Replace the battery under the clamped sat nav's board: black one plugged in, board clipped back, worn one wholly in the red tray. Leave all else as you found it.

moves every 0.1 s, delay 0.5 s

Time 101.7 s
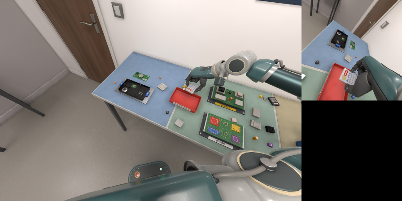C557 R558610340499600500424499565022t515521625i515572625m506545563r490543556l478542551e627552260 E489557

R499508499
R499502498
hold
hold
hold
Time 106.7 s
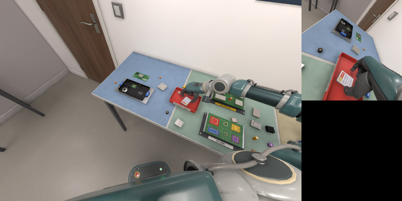C557 R560636340500600500425500566032t515515625i515579626m506544574r490540566l479539560e625559264 E489557

R500475498501502499500
R504470498501504498500t500497500i500503500
R520468499501508496500t500492500i500508500
R538472499502511495500t500490500i500510500
R551483499502511495500
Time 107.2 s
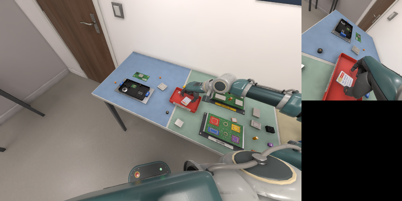C557 R559634340500600500425500566032t515515625i515579626m506544574r490540566l479539560e625558264 E489557

R557494499502510496500
R560500500502510496500
R560500500502510495500
R560499500502510495500
R560499500502510495500
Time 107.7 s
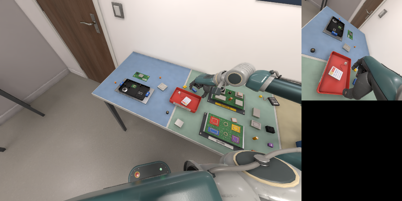C557 R571620340506600503434502575045t515506625i515588626m506544574r490540566l479539560e628549257 E489557

R560500500502510495500
R559499500502510495500
R559499500502510495500
R559499500502510495500
R559500500502510495500
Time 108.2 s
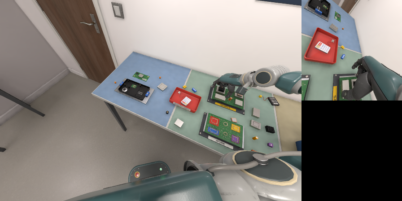C557 R604620341515599504449504586048t515504625i515589626m506544574r490540566l479539560e628537247 E489557

R559500500502510495500
R560499501502510495500
R559499501502510495500
R559500500502510495500
R559500501502510495500
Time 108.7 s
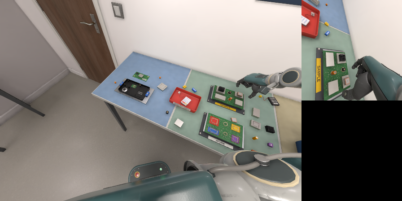C557 R637620342524597504466504594048t515504625i515589626m506544574r490540566l479539560e627536244 E489557

R559500501502510495500
R556504501502510495500
R545519501502511494500
R531533501502511494500
R515533500502509495500
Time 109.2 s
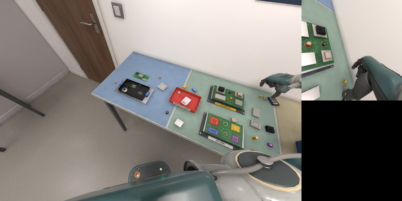C557 R670620343532595502484503599048t515504625i515589626m506544574r490540566l479539560e628541247 E489557

R503524500501505497500
R497512499501502498500
hold
hold
hold
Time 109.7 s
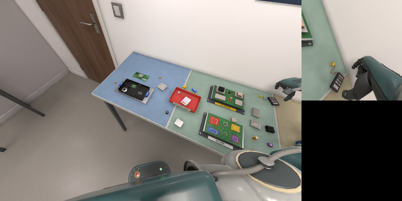C557 R694629343540591498503500600048t515504625i515589626m506544574r490540566l479539560e626554260 E489557

hold
hold
R497498499
R496497499
hold
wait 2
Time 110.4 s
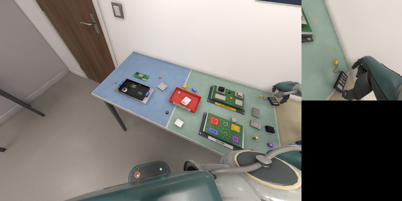C557 R695634343542591498506499600048t515504625i515589626m506544574r490540566l479539560e626557262 E489557

R502503496
R507508494
R507512494500499500500
R505512496
R501507497
hold
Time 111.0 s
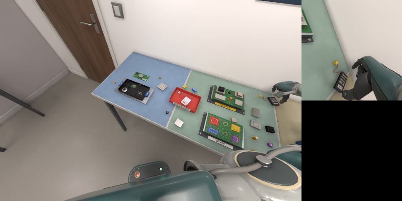C557 R695634343542591498506499600048t515504625i515589626m506544574r490540566l479539560e626556262 E489557

hold
R498498498
hold
hold
Rt500501500i500498500
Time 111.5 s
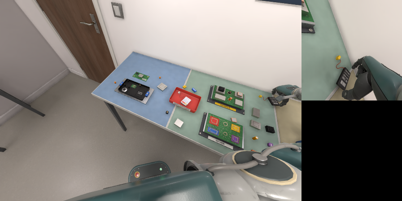C557 R698639341542591498506499600048t515504625i515589626m506544574r490540566l479539560e624562265 E489557

R498500499t500502500i500497500r500500499
R498502499t501507500i501493500m500500497r500500497l500501498
R497503499t500499500i501500500m500499500r499500500l501500500
R497503499t500499500i500502500m500500501r500500501l500500501
R498503499
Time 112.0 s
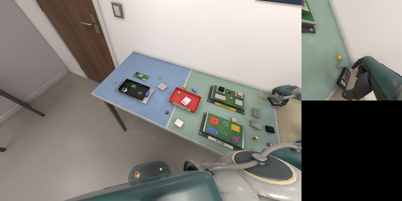C557 R699640341542591498506499600048t515504625i515589626m506544574r490540566l479539560e624562265 E489557

R498503499
R497503498
R497504498
R498503498
R498503499
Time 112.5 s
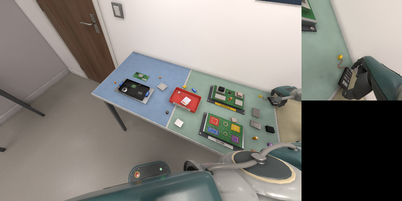C557 R699642342542591498506499600045t515506625i515587626m506543574r490540566l479539560e624563266 E489557

R497498499
hold
hold
hold
hold
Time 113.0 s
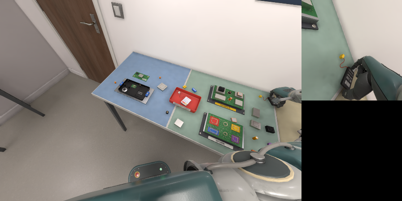C557 R699644341542591498506499600045t514506625i515587626m506544574r490540566l478539560e623566268 E489557

hold
R497499498500500500500
R498500498t501501500i500498500
Rt501503500i500496500
R497500499t501503500i500496500
Rt501504500i500496500
Rt501504500i500496500
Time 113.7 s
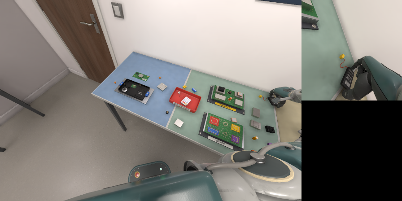C557 R699644342542591498506499600045t515506625i515587626m506544574r490540566l478539560e623566268 E489557

Ri500495500
Rt501504500i500495500
Rt501500500i500499500
Rt501505500i500496499m500500499r500500499l501500499
Rt502510500i501492499m500500497r500500497l501500497
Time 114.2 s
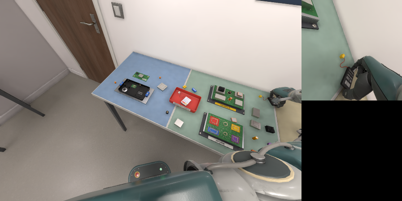C557 R699644341542591498506500600041t514507624i515582626m506544574r490540566l478539560e623566268 E489557

R497499499
R497496499t502511500i501492500m500500497r500500497l501500497
R497491499m500500497r500500497l501500497
R497484499m500500497
R498475498500501500500m500500497r500500497l500500498
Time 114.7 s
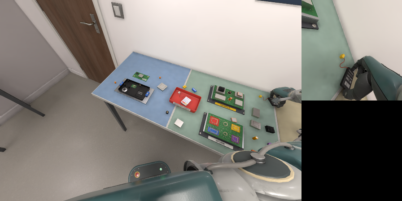C557 R699644341542591498506500600040t514507624i515579625m506544574r490540565l479539559e623566268 E489557

R498461497500502500500
R498448498500502500500t500509500m500500497r499500497l500500498
R497440498500503500500
R492440498500503500500m500500497r500501498l500501498
R475454499500504500500
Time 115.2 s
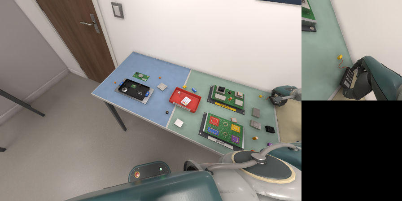C557 R699640341542591498506500600038t515509625i515579626m506544569r491540561l480539555e624563266 E489557

R455472500500504500500
R442488501500504500500i501491499m500501499r499502499l500501499
R438495502500503500500e500485484
R437499503500503500500
R437500503500503500500
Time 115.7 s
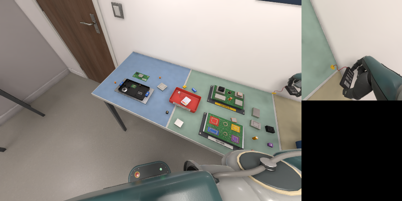C557 R697613342542591496510499599038t515509625i515579626m506544564r490540557l479540552e627550256 E489557

R437500502500503500500
R437499502500504501500
R438499502500504501500
R438500503500503500500
R437500502500503500500
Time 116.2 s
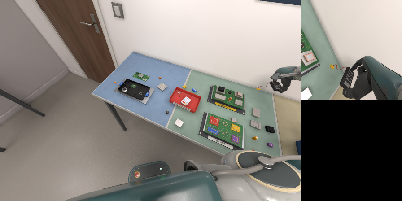C557 R666608343542590494516500599039t515509625i516579626m506545563r490542556l478541551e628538245 E489557

R437499502500503500500
R438499502500503500500
R438500502500503501500
R438500502499503501500
R438499502499503500500
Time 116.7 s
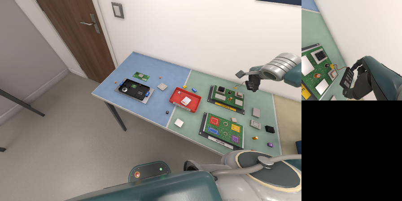C557 R633608344542590491522499598039t515509625i516579626m506545563r490542556l478541551e628539246 E489557

R437499502499503500500
R437499501500503500500e479536546
R438500501500503500500e472534548
R440499501500503499500e467530548
R446500501499503500500e467525542
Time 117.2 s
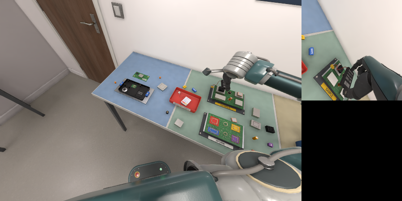C557 R601608345540591489527500596039t515509625i516579626m506545563r490542556l478541551e627551260 E489557

R453499501e471509536
R457500501500502500500e475485535
R454499501500502500500e471466539
R449498501500503500500e464460541
R444498501500503500500e456462540
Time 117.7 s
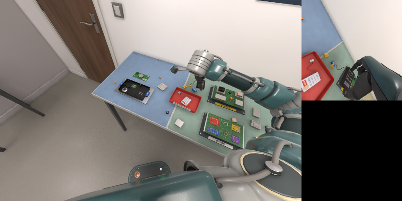C557 R568608346540591487532499595039t515509625i516579626m506545563r490542556l478541551e614571284 E489557

R440499502500503500500e449468537
R438499502500503500500e443476533
R437499501500503500500
R440499501500502501500
R443499501500502501500e439468514
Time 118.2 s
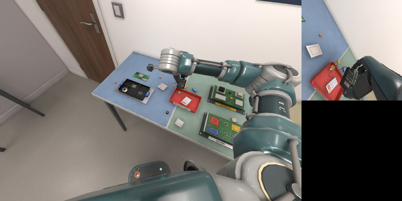C557 R543608347540591485536500593039t515509625i516579626m506545563r490542556l478541551e597562305 E489557

R455500500500502500500t499510499r500501500l500501500e447463508
R469500500e464474502
R484504499500501501500e483491500
hold
hold
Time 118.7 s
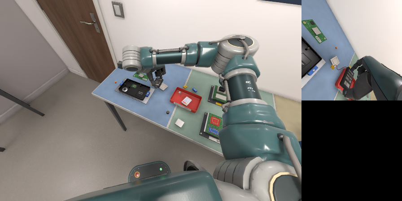C557 R512608348539590482541500591039t515509625i516579626m506545563r490542556l478541551e567551321 E489557

hold
hold
Rt501509500i500491499
hold
R500500499
